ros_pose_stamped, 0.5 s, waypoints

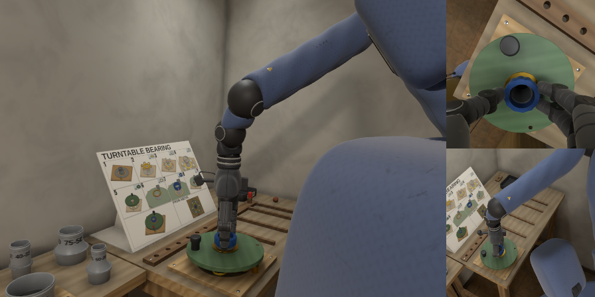R 523 98 86, 0 0 -100, 92 -38 0, 47, tips 0 -35 176, 15 34 178, -15 35 177. Base. Camera -158 345 417, 94 -32 -15, -32 -95 4
pose: {position: {x: 0.5226, y: 0.0976, z: 0.0856}, orientation: {x: -0.832, y: -0.555, z: 0.001, w: 0.002}}
gripper: {position: 0.0472}
thumb: {thumb_x: 0.0000, thumb_y: -0.0349, thumb_z: 0.1760}
index: {index_x: 0.0152, index_y: 0.0341, index_z: 0.1776}
middle: {middle_x: -0.0152, middle_y: 0.0354, middle_z: 0.1774}
base: {forward: 0.0000, left: 0.0000, turn_left: 0.000}

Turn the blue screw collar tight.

pose: {position: {x: 0.5248, y: 0.0982, z: 0.0853}, orientation: {x: -0.994, y: -0.113, z: 0.003, w: 0.002}}
gripper: {position: 0.0324}
thumb: {thumb_x: 0.0000, thumb_y: -0.0086, thumb_z: 0.1670}
index: {index_x: 0.0152, index_y: 0.0125, index_z: 0.1717}
middle: {middle_x: -0.0152, middle_y: 0.0136, middle_z: 0.1715}
base: {forward: 0.0001, left: 0.0000, turn_left: 0.000}
